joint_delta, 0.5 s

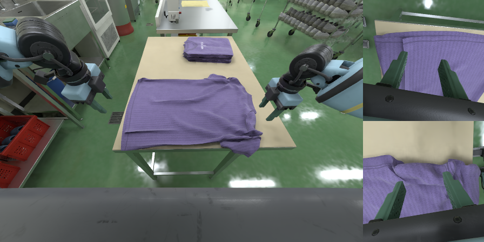R joints 100 58 -70 102 -98 97 128, 509 -344 902, 1 -1 -100, -100 -4 -1, 60. L joints 148 54 -119 115 -83 73 141, 491 268 970, 16 -2 -99, 98 -9 16, 50. Torso joints 397. Base. Head 0 55. Camera 190 0 1290, 57 0 -82, 0 -100 0

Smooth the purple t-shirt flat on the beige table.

R474555509642515497588500 L479504488561493504583500
